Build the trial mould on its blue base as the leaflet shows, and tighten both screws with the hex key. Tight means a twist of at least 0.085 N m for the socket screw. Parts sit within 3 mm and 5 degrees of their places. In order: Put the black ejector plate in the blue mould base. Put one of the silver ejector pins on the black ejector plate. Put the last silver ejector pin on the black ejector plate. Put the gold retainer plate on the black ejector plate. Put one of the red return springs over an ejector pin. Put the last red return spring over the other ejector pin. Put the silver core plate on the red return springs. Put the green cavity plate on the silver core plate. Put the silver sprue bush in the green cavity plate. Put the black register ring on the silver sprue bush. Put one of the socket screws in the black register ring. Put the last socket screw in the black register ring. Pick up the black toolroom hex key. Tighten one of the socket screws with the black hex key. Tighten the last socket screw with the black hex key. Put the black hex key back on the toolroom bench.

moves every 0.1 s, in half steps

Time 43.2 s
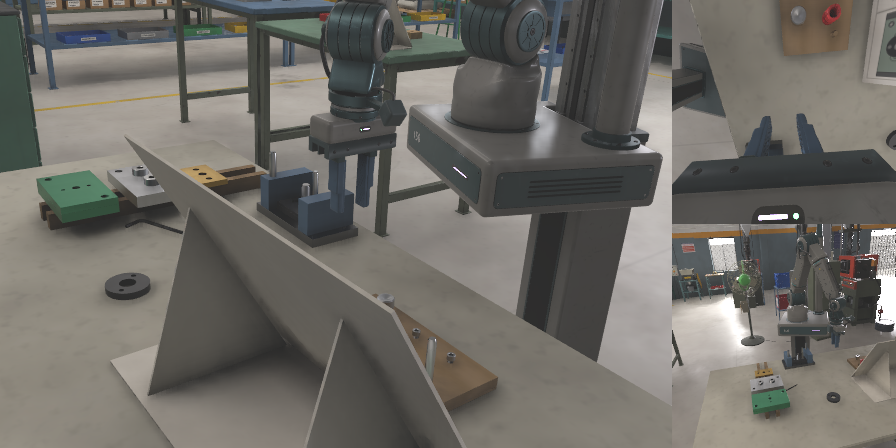C524 R509592469500600500418500442032e529460516

R533500388
R533500388
R533500388
R533500390
R533500390
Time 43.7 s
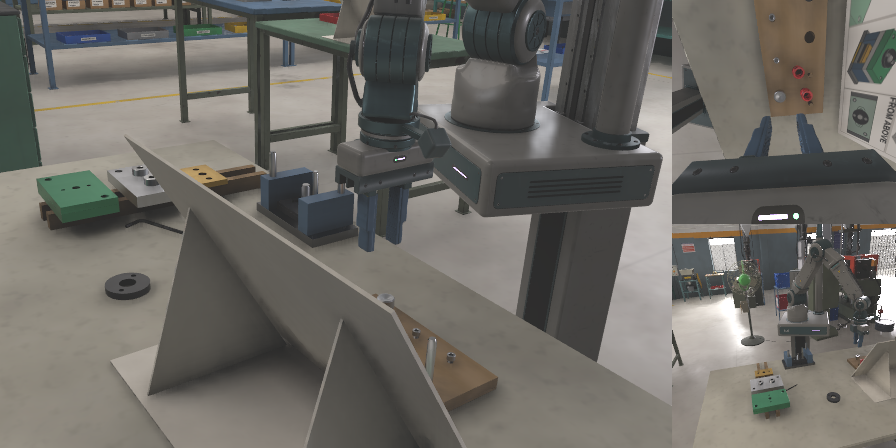C524 R518592440500600501418500442032e531468499

R533500388
R533500388e517544436
R533500390e519548437
R532502394e519552439
R529508402e516556442
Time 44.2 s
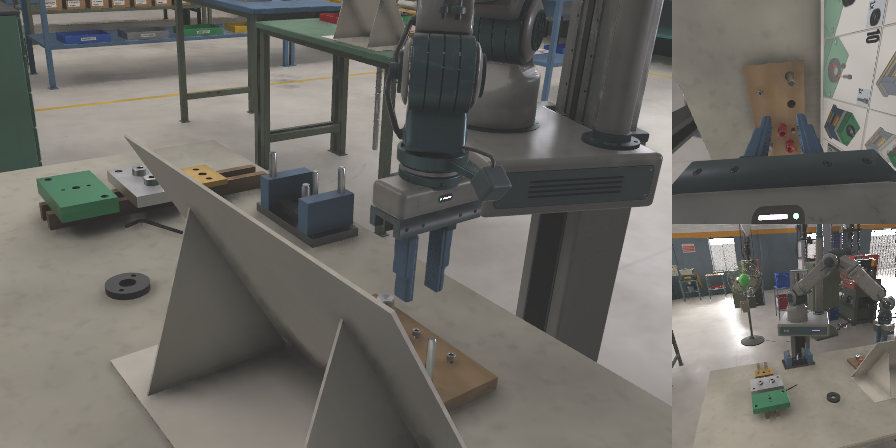C524 R527592411500600501419500442032e535480483

R521518429e512550453
R513526458e507538469
R504518482498500500500e501520484
hold
hold
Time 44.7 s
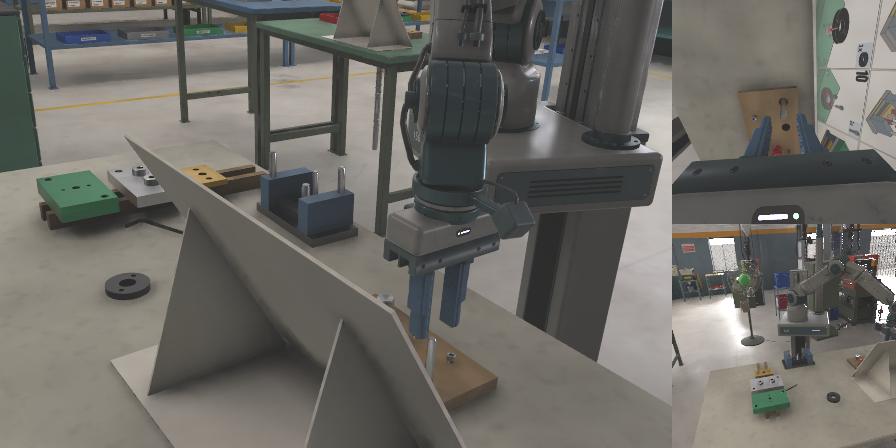C524 R529596403500600500418500442032e537488475

R500500502
hold
hold
R500520502
R500540502
R500550500
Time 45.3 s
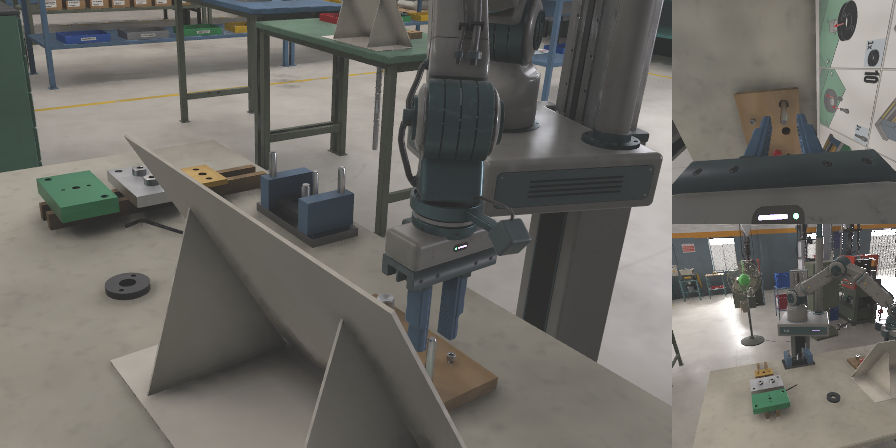C524 R529602403500600500418500442032e536490474

R500546500
R502530500
R500514500
R500502500
hold
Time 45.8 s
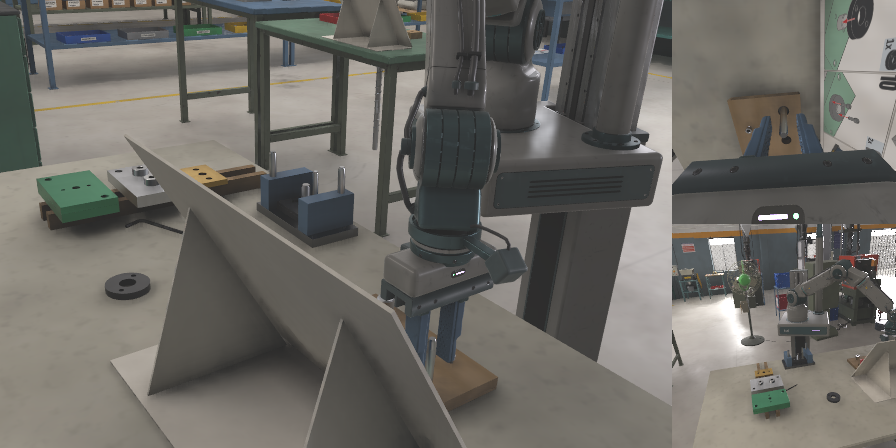C524 R529607403500600500418500442032e536494472

R500500502500500500468
hold
hold
hold
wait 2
R500466500
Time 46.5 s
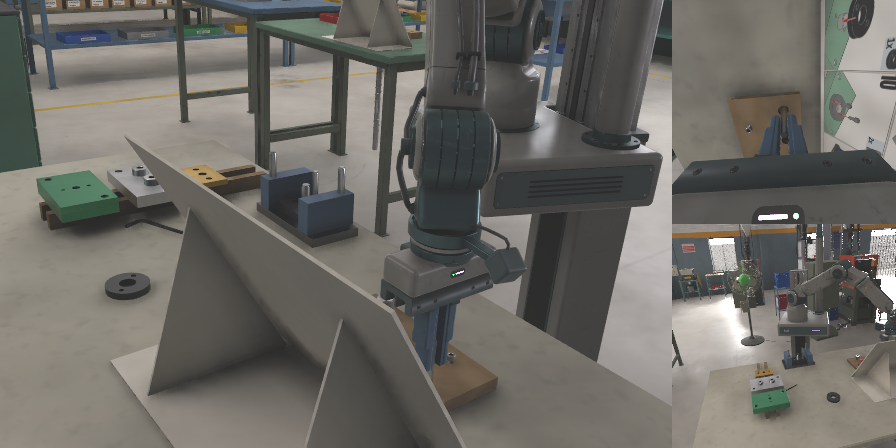C524 R529607403500600500418500442009e536494472

R499432504
R494406521
R486406546
R476418568
R471436588
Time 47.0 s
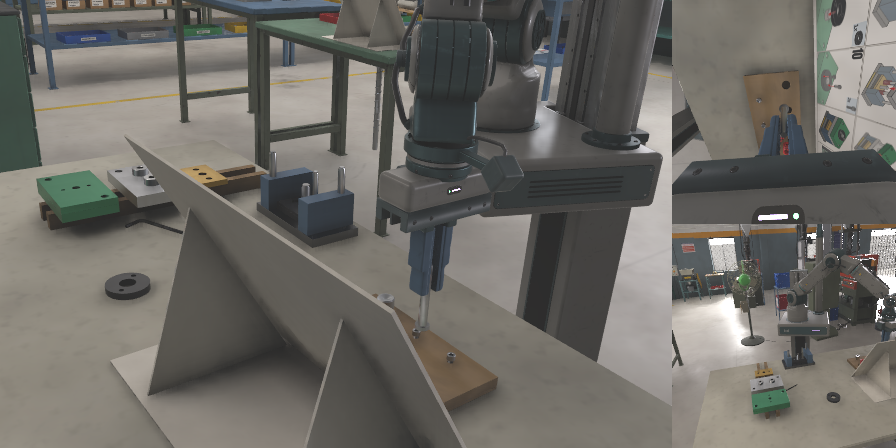C524 R526587411500600499418499442009e536478484

R467454599
R466464605
R464474607
R464480607
R465484609
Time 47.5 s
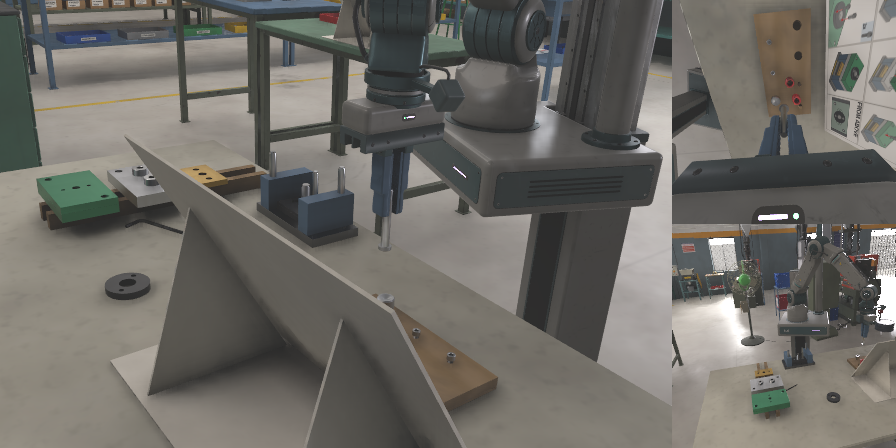C524 R517578438500600499418499442009e535463504

R465486611
R463490609
R463492609
R463494611
R463496611
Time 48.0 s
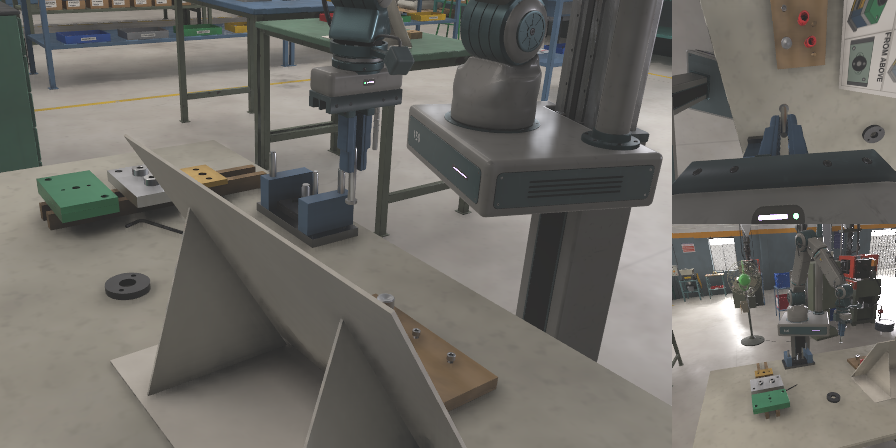C524 R507575467500600499418499442009e536454522

R463498611
R463500609
R465502609
R463502609
R463506611
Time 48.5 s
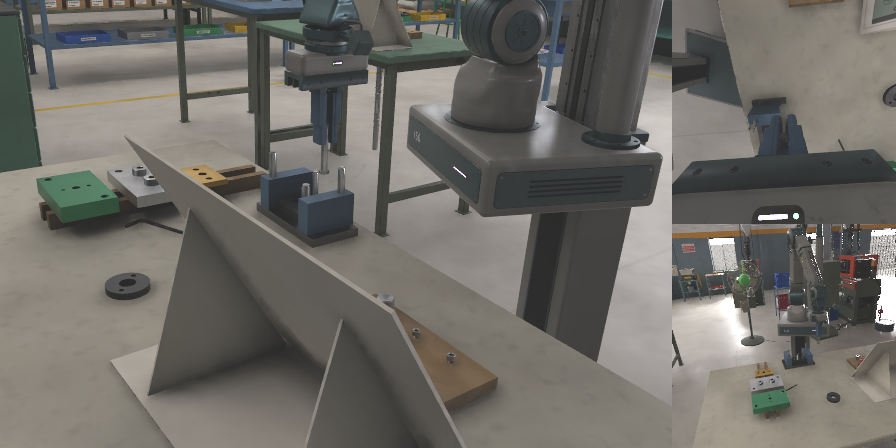C524 R497575495500600500418500442009e539450535

R463512609
R467518601
R468522594
R475532581
R478542565
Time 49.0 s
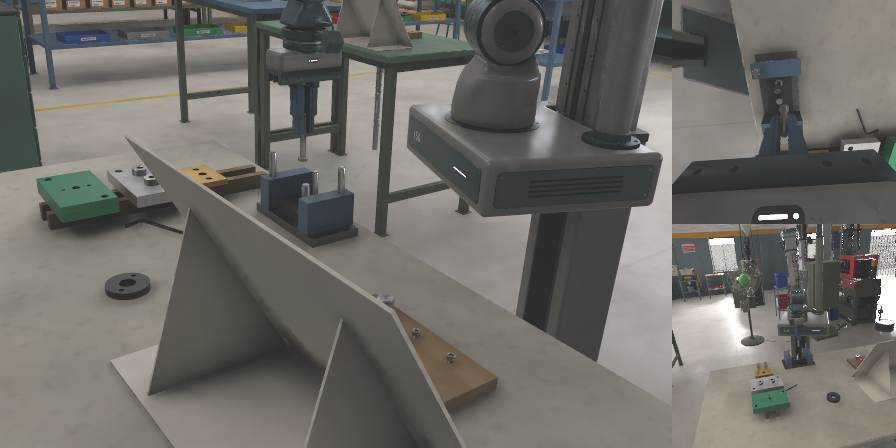C524 R489581521500600500418500442009e535451544

R486556540
R492568521e439530489
R498572508e437536479
R500566502500500500500e443534478
R502540500
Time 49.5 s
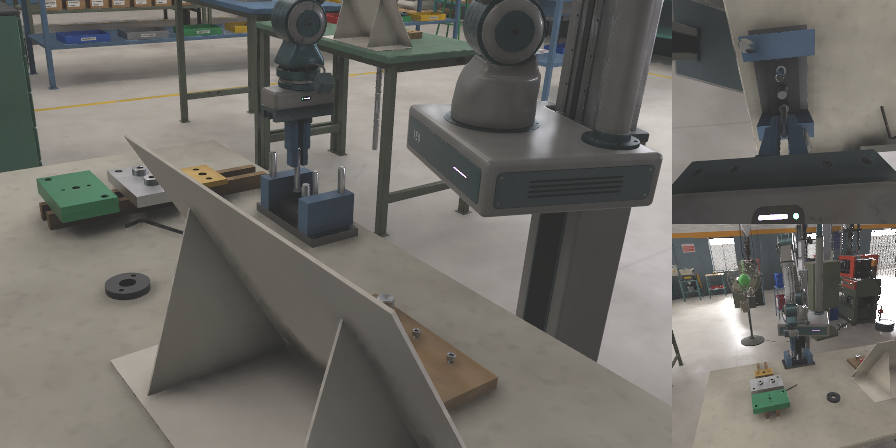C524 R487597526500600500418500442009e520458542

R500514500
hold
hold
R500504500
R500508500
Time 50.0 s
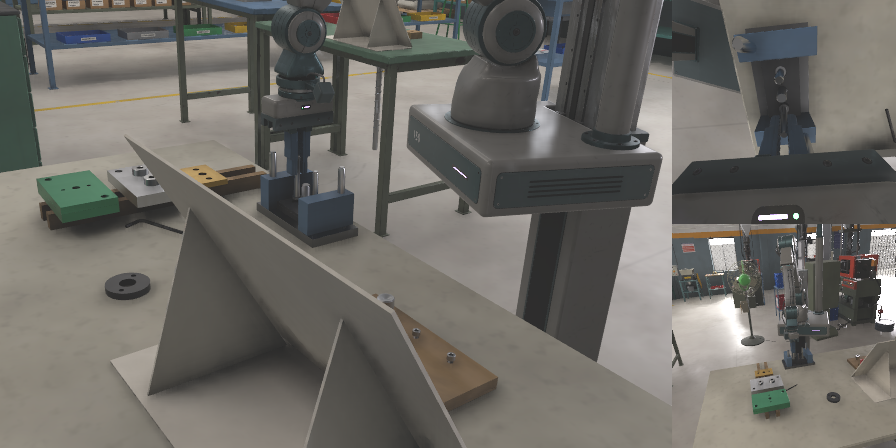C524 R487599526500600500418500442009e518460541

R500512500
R500514500
R500510500
hold
hold
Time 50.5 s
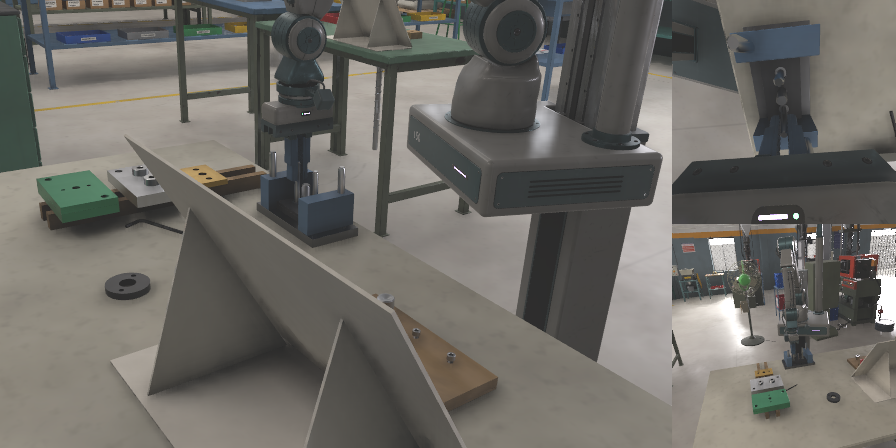C524 R487602526500600500418500442009e516461540

R500502500500500500515
hold
hold
hold
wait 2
R500470500
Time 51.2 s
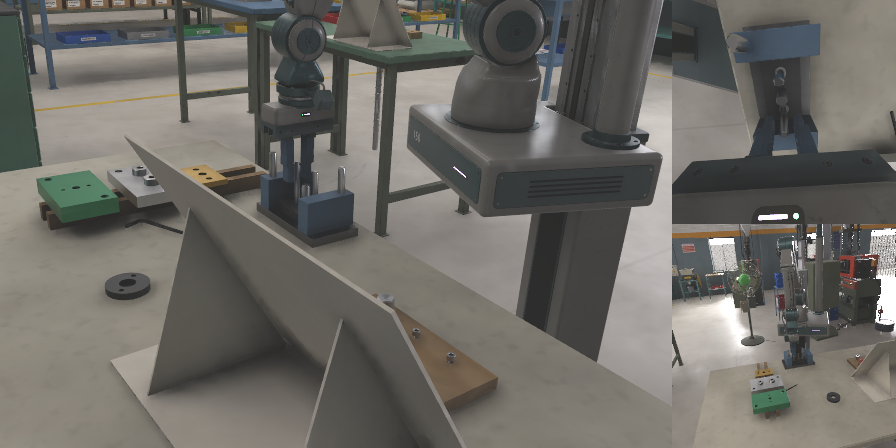C524 R487602526500600500418500442024e516461540

R500440500
R499434504
R494448511
R475466534
R455480558
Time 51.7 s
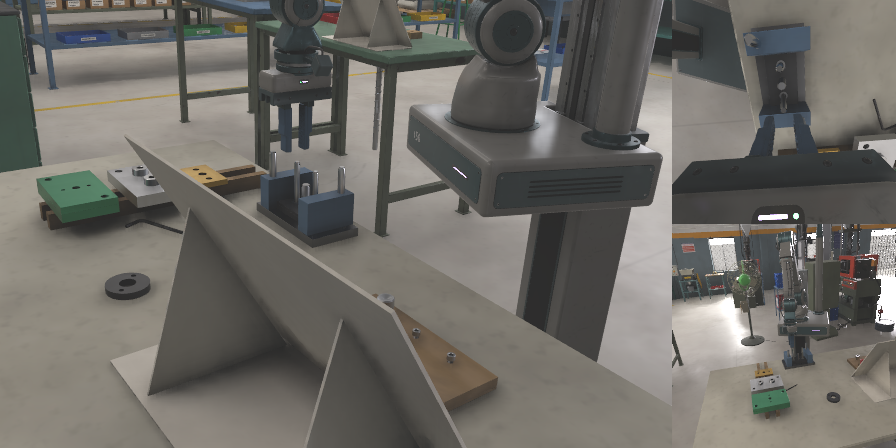C524 R485589529500600500418500442024e526454546

R440494573
R431500578500500500540
R425504574502500500540
R420506569502500500540
R413512557500500500515
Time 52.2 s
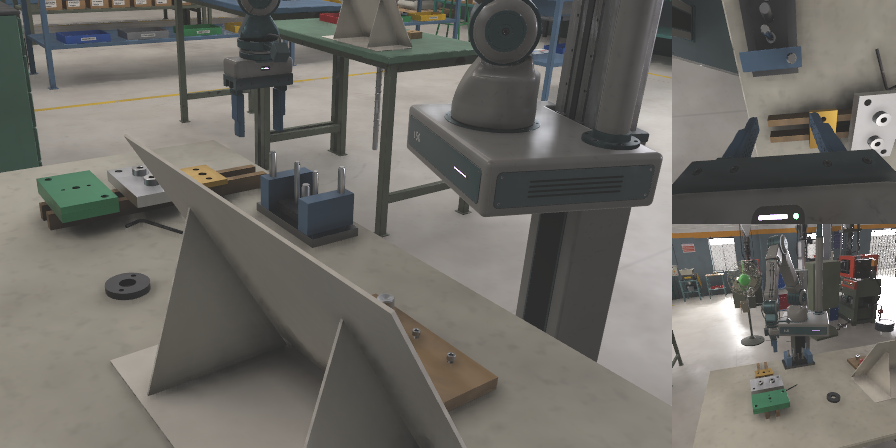C524 R466589548500600500418500442066e518459556

R409518542
R414526521
R424534503
R439544489
R454552484
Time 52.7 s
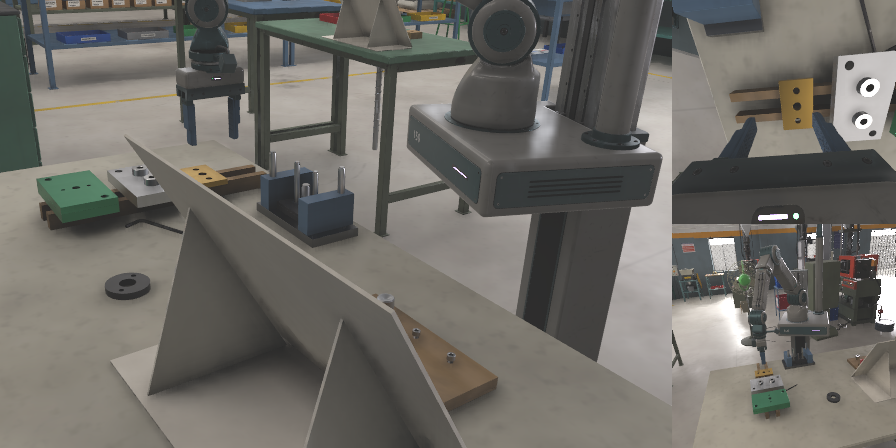C524 R445596553501600500418500442072e503472560

R472558486
R486556491
R496536497
hold
hold
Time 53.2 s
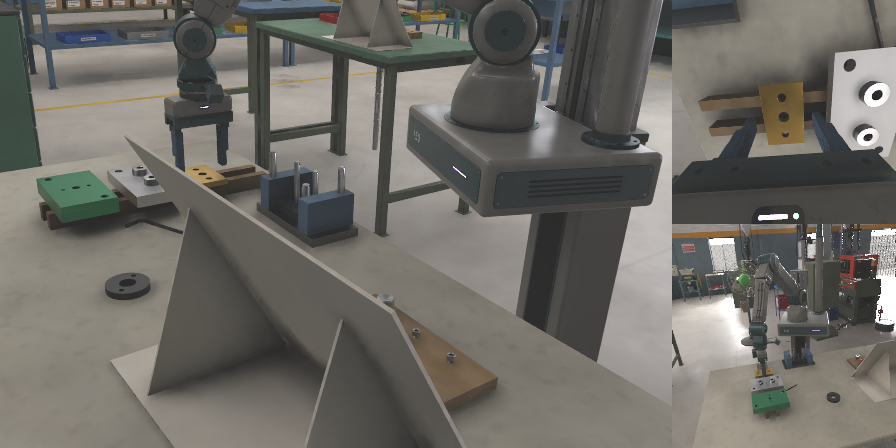C524 R442607551500600500418500442072e496480559

hold
R498520500
R500536500498500500500
R500532500
R500514500
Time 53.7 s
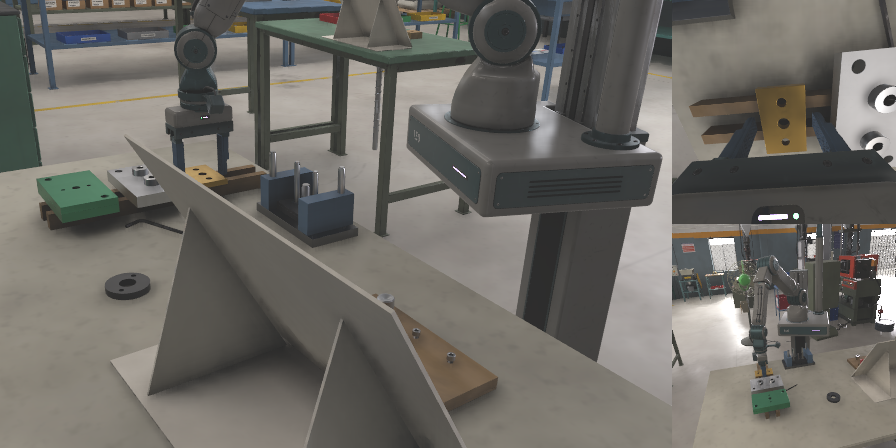C524 R441612551501600499418500442072e494483560

hold
hold
R500500500500500500472
hold
hold
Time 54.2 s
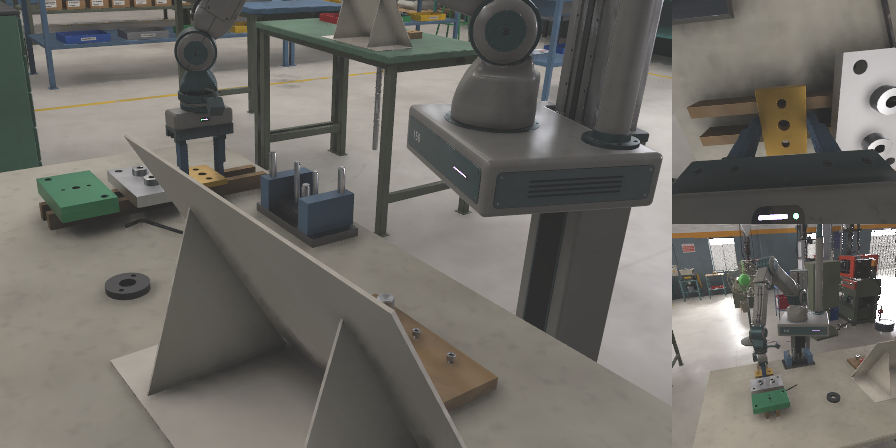C524 R442613551500600499418500442055e493483559

hold
hold
hold
R502468502e515478495
R507434504
R522408511
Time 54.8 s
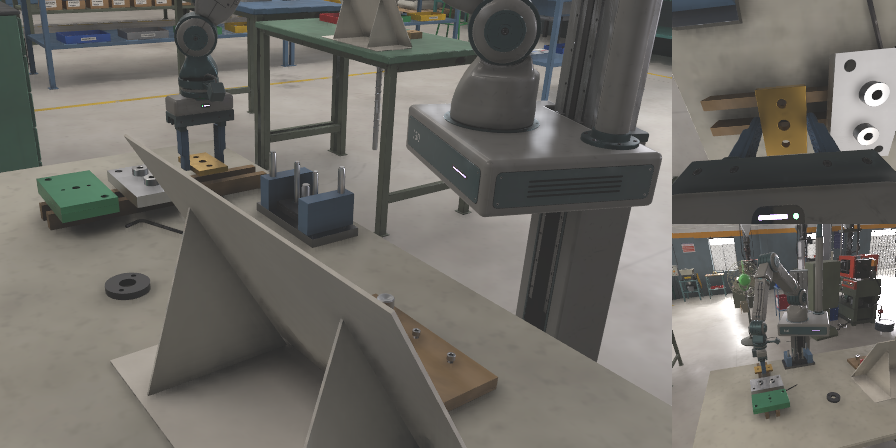C524 R442604551500600499418500442056e497479559

R541402517
R565414511
R584434497
R595456475
R593470454502500500500
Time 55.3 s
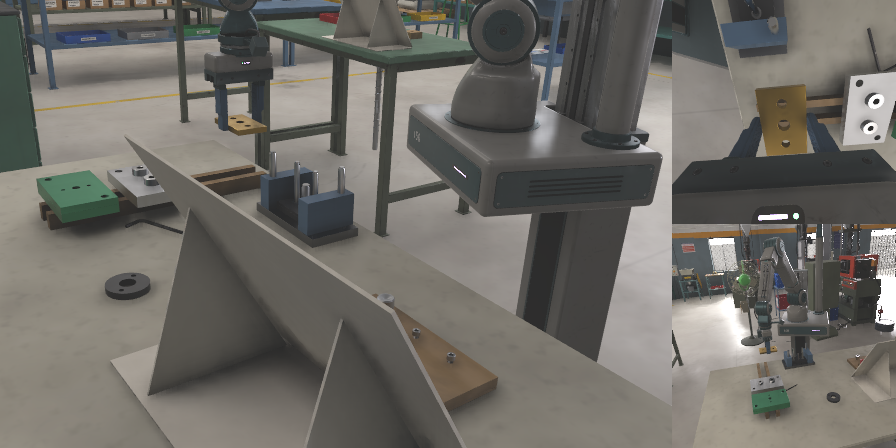C524 R462587550500600499418499442056e516461559

R589484437
R584490428
R579494423
R574498419
R566506420
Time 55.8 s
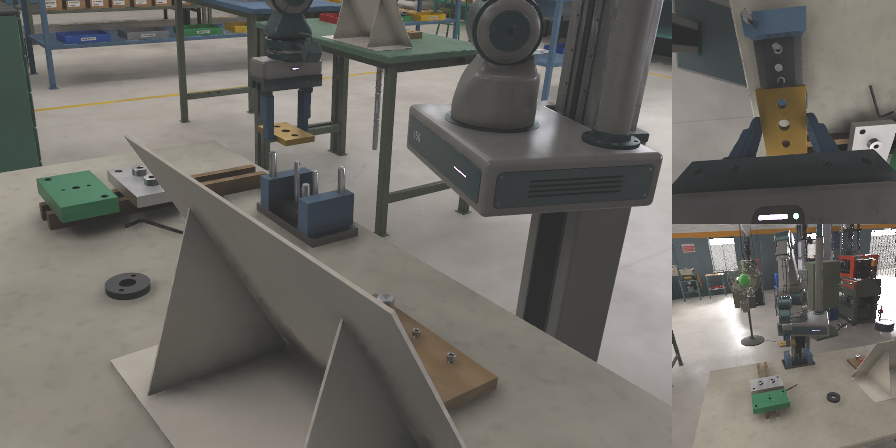C524 R483586531499600500418500442056e528454549

R559516424
R542528445
R523534468
R509522488
hold
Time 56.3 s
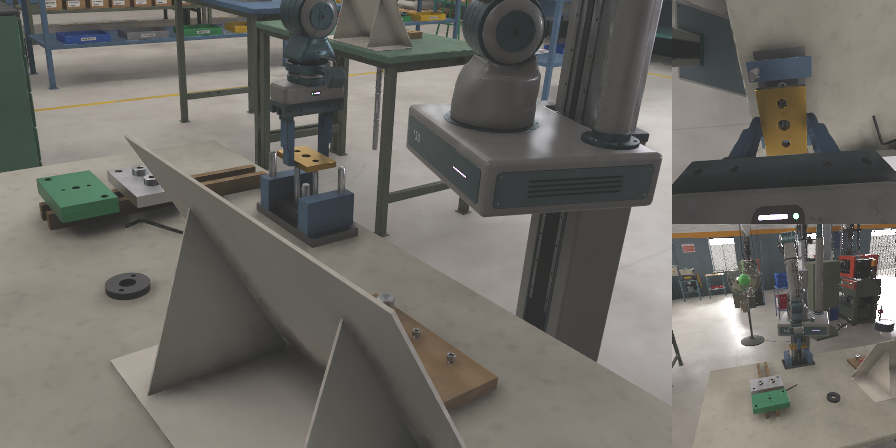C524 R491592520500600500418500442056e526455541

R502498500
hold
hold
R500502502
R500506502
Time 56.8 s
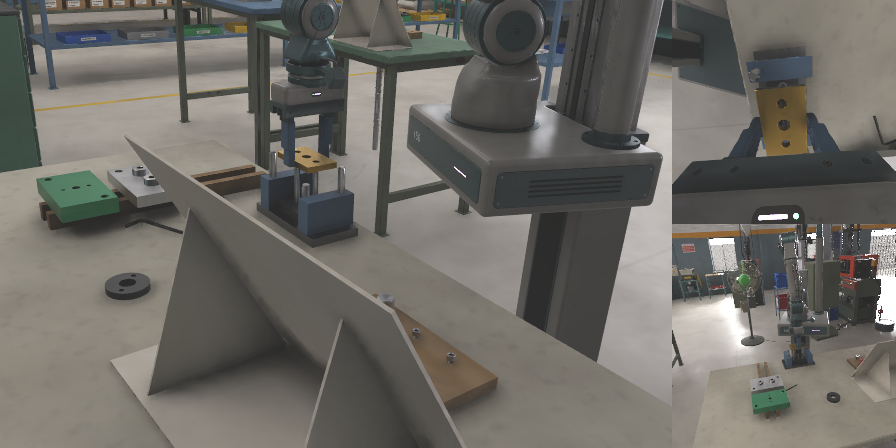C524 R491593521500600500418500442056e525455541

R498510500
R498512500
R500518500504500503500
R500524502505500503500
R500526500505500503500
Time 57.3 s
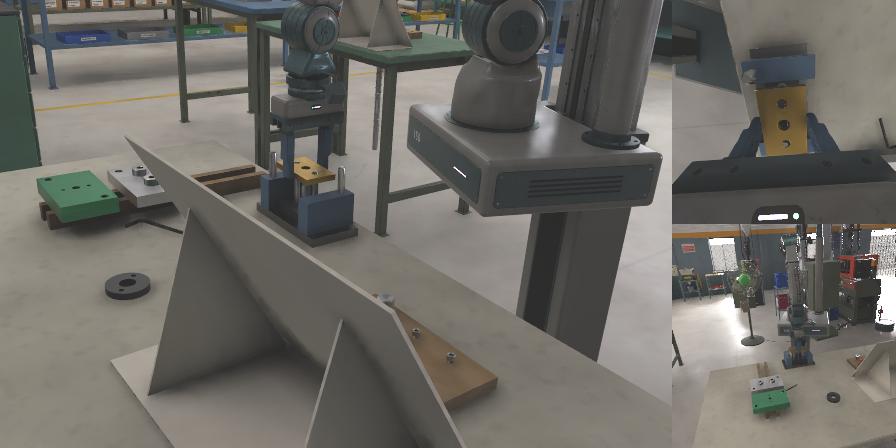C524 R490598521498600502418500442056e522458537

R500524500504500503500
R500516500
R502508500
R502502500
R502502498
